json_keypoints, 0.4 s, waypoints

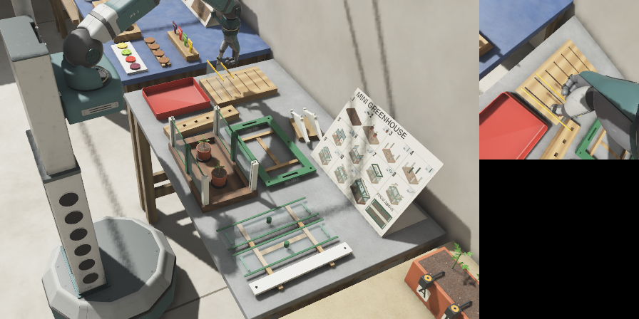R 617 193 152, -60 0 -80, 80 0 -60, 9, tips 15 43 123, 22 67 93, 5 67 100. Base. Camera -181 -1346 1233, 38 63 -68, 88 -47 5
{"arm": {"points": [688.8, 193.7, 247.9, 605.3, 193.4, 160.5, 628.6, 193.5, 143.1], "thumb": [15.5, 43.2, 123.3], "index": [22.3, 67.5, 93.3], "middle": [5.3, 67.2, 99.8]}, "base": [0.0, 0.0, 0.000]}

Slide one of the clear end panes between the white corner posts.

{"arm": {"points": [692.4, 192.2, 180.7, 608.7, 191.8, 93.4, 632.1, 191.9, 75.9], "thumb": [15.9, 43.5, 122.8], "index": [22.3, 67.5, 93.2], "middle": [5.3, 67.2, 99.7]}, "base": [0.0, 0.0, 0.001]}
